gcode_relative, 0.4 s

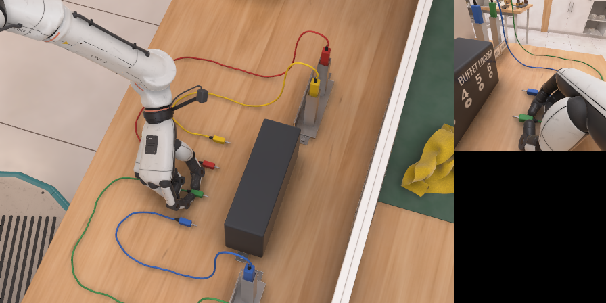R 663 -27 798, 47 -18 -86, -37 -93 -1, 0, tips 24 51 154, 26 80 157, 9 62 92, -14 58 83, -30 58 75. Base. Camera 803 -784 2305, -4 50 -86, 100 4 -2

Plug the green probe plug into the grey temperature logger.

G91 G1 X1.3 Y0.8 Z12.0 A0.0 B0.0 C0.0 S0.2
M100 (middle) 0.0 1.2 -0.8
M100 (ring) 0.4 1.6 -1.0
M100 (little) -0.3 0.5 -0.9
